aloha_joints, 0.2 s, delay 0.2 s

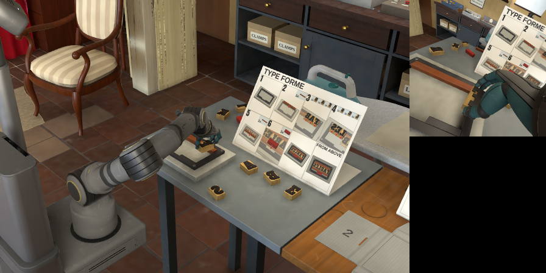R joints 89 52 96 117 118 -39 -133, 495 -21 86, 1 37 -93, 99 -14 -4, 45, tips 13 10 104, 18 67 105, 4 67 106. Torso joints 480. Base. Camera -529 -1072 1044, 59 61 -53, 72 -70 0
[1.546, 0.913, 1.679, 2.050, 2.065, -0.677, -2.316, 0.56, 0.013, 0.010, 0.104, 0.018, 0.067, 0.105, 0.004, 0.067, 0.106, 0.480, 0.000, 0.000, 0.000]

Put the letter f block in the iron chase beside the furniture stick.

[1.540, 1.035, 1.661, 2.101, 2.040, -0.619, -2.433, 0.38, 0.013, 0.024, 0.102, 0.018, 0.059, 0.104, 0.004, 0.061, 0.104, 0.480, 0.000, 0.000, 0.000]
